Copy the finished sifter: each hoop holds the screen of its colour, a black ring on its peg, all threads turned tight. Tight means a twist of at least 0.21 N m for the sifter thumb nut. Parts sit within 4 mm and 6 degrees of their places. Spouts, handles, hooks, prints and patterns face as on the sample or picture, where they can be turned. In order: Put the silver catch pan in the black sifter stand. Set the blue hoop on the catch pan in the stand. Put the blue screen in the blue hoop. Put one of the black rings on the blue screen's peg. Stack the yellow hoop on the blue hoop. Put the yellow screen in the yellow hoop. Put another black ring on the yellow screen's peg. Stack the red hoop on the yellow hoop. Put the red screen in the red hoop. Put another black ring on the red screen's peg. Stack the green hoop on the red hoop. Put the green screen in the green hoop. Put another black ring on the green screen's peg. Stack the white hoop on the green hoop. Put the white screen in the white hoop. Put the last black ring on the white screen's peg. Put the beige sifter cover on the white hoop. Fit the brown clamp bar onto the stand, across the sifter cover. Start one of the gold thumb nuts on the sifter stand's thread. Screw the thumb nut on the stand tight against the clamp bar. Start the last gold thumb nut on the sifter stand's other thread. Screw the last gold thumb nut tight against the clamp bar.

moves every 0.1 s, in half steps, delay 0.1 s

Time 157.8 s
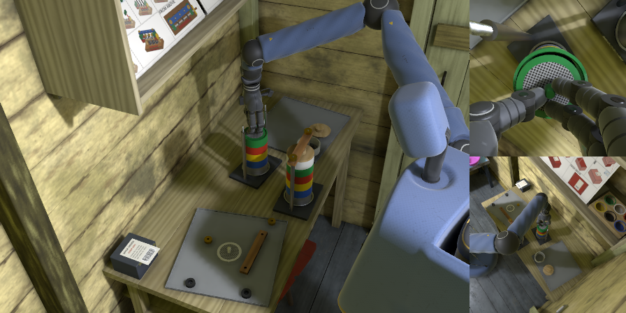C540 R501802645500600500529500404001t500487676i515514679m485507676e606684636

R502520498
R502518498
R500512498
R499508496
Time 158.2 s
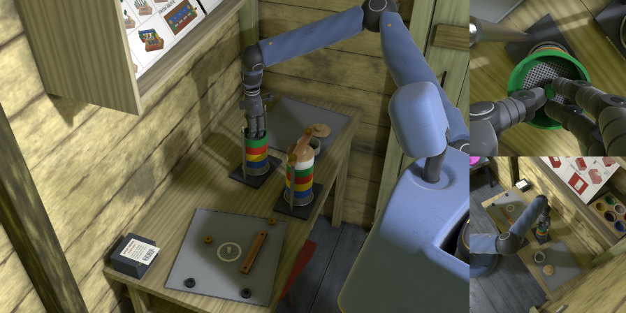C540 R501807645500600500529500404001t500487676i515514679m485507676e605687638

hold
hold
hold
R500498498500498500500t500502499i500496498
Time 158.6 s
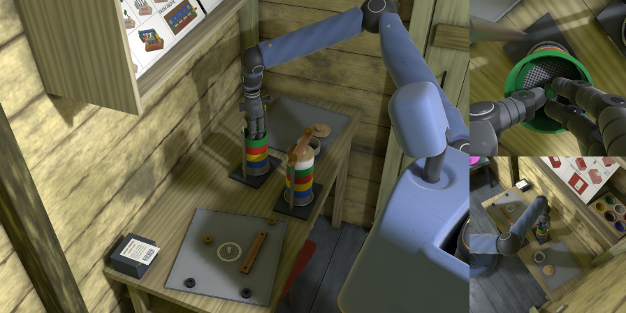C540 R501808645500600500529500404001t500487676i515514679m485507676e605688638

Rt500499500i500499500
Rt500498500i500502500m500502500
Rt500497500i500503500m500503500
Rt500497500i500504500m500504500
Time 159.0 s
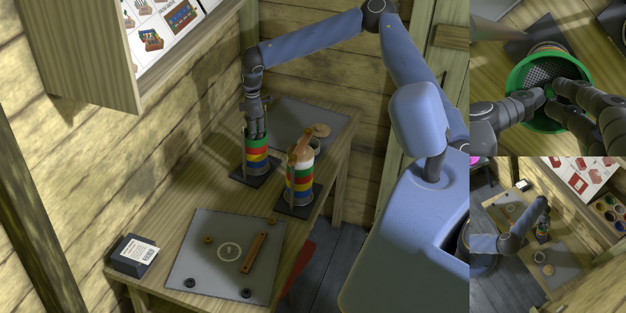C540 R501809645500600500530500405003t500486677i515515679m485507676e605688638

R501494496
R501480496i500501500
R500462498500502500500
R500436498i500499500m500503501
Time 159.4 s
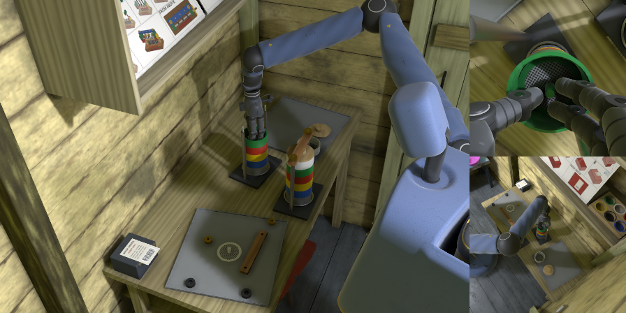C540 R501807645500600500530500405009t500483677i515518679m485511676e606687638

R499416496t500496500i500502499m500507501e506458480
R499400494t500488500i500510499m500516501e505450473
R497396486m500514501e500452471
R487410464500496500500t500492500
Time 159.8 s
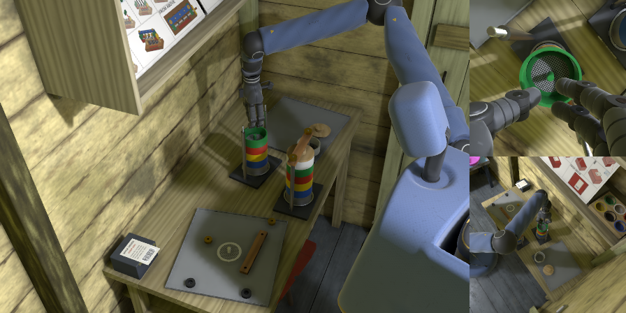C540 R501790645499600500529500404018t500479677i515520678m485518677e608678634

R475430440500492500500
R467460419500486498500m500502500
R460484404500482498500e454484473
R459500400500480500500e452490475
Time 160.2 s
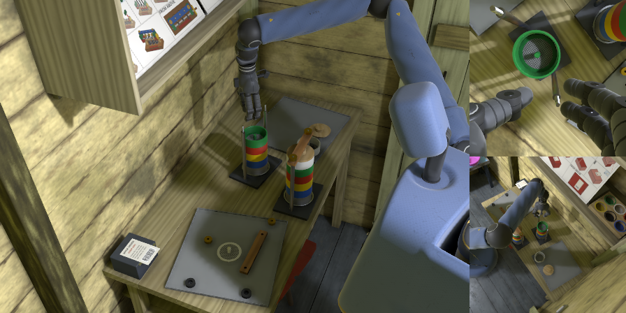C540 R496775633499600500535500406034t500471677i515528678m485527678e605670627

R461510398500478500500
R461518400500476500500
R462524404498476500500
R462532402498474500500e445512481
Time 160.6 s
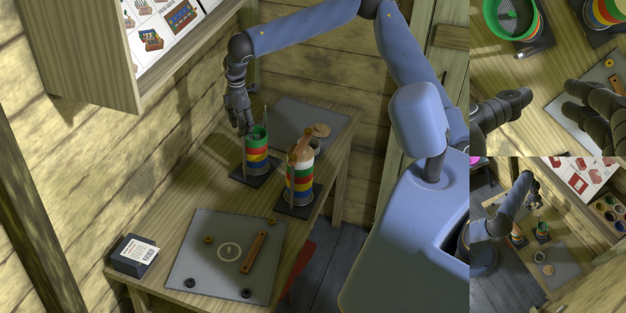C540 R487777611500600501550501414035t500471677i515528678m485528678e594668622

R462536404498474500500e442512477
R462538406500474500500e441516479
R465542407500474502500e441520481
R465546409498474502500e441524479
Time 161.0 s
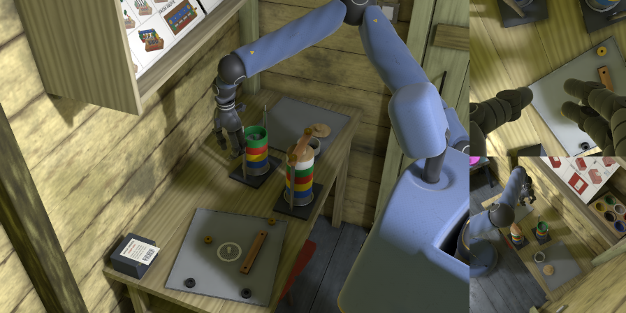C540 R478786590500600501567500425035t500471677i515528678m485528678e581670616

R466548411498472500500e438524474
R466546411498472500500e435524470
R465546409498474502500
R465548409500474502500
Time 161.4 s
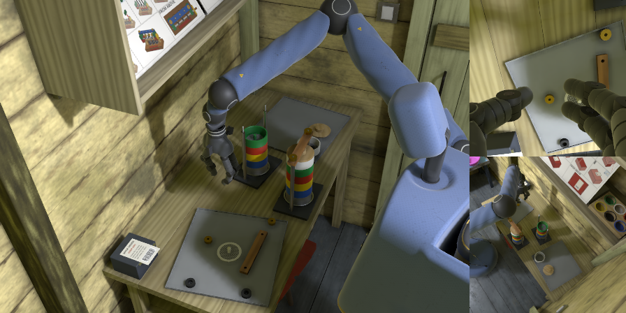C540 R470797571500600500581500441035t500471677i515528678m485528678e566674609

R465548409500472500500
R465546409500472500500
R466546411500474502500e437526452
R466546411498474502500e438528447
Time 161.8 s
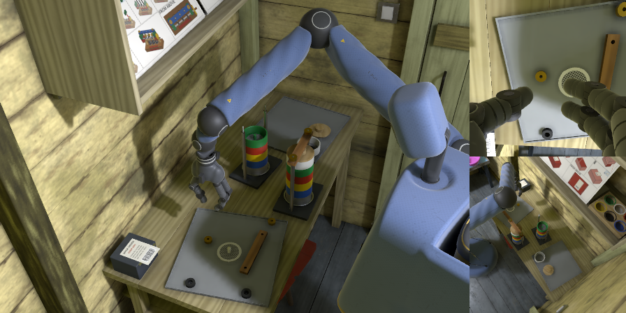C540 R462808551501600500592500460035t500471677i515528678m485528678e551679600

R465546409498474502500e438532445
R465548409500476502500
R466548411500476500500
R466548411498478500500
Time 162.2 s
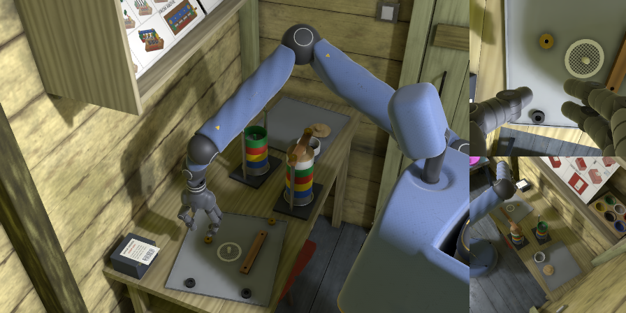C540 R454819532500600500598500478035t500471677i515528678m485528678e537685586

R468548413498478502500
R469552420500480502500e450536437
R473552430500482502500
R481550449500486502500
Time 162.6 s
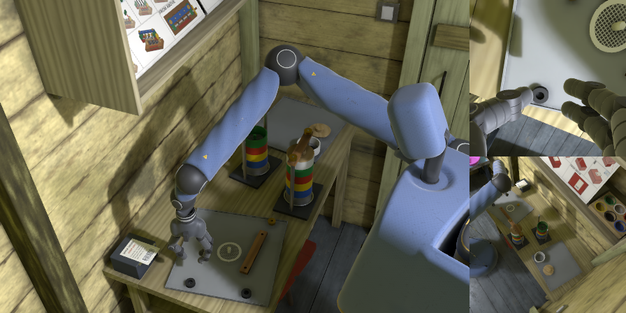C540 R446831513501600500600499495035t500471677i515528678m485528678e524693571

R489546467498490502500
R497536484
R501522496500498502500e491532508
R502510500e496524511
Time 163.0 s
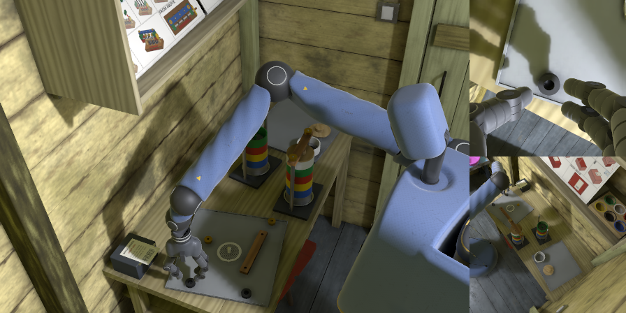C540 R443841505500600500600500503035t500471677i515528678m485528678e518701565

hold
hold
hold
hold
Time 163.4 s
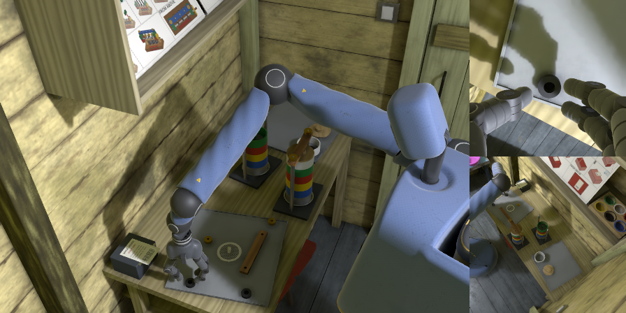C540 R443843505500600500600500504035t500471677i515528678m485528678e518703566

hold
R502498500
R502498502
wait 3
R502502498
